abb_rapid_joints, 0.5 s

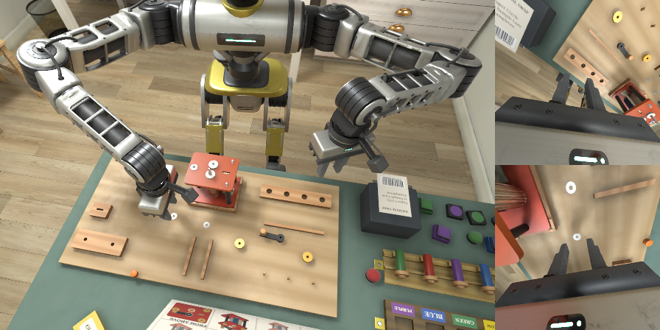R joints 104 35 -112 95 -80 75 -28, 470 -156 68, 0 0 -100, 100 -9 0, 35. L joints 98 53 -81 111 100 -102 -101, 402 218 184, 0 0 -100, 34 -94 1, 30. Torso joints 342. Base. Camera 758 60 742, -53 -4 -84, -7 100 0
T_ROB_R: MoveAbsJ [103.6,34.8,-112.3,94.9,-79.9,75.0,-28.1], vmax, fine, tool0;
T_ROB_R: g_MoveTo 35.0;
T_ROB_L: MoveAbsJ [97.9,53.4,-80.8,110.9,100.2,-102.5,-100.8], vmax, fine, tool0;
T_ROB_L: g_MoveTo 29.7;
Set_torso [341.8];
Set_base [0.0,0.0,0.0];

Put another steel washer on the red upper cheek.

T_ROB_R: MoveAbsJ [103.5,34.4,-114.2,95.2,-80.3,72.8,-27.8], vmax, fine, tool0;
T_ROB_L: MoveAbsJ [98.0,53.4,-80.7,110.9,100.3,-102.6,-100.8], vmax, fine, tool0;
Set_torso [341.0];
Set_base [-0.1,0.0,0.0];
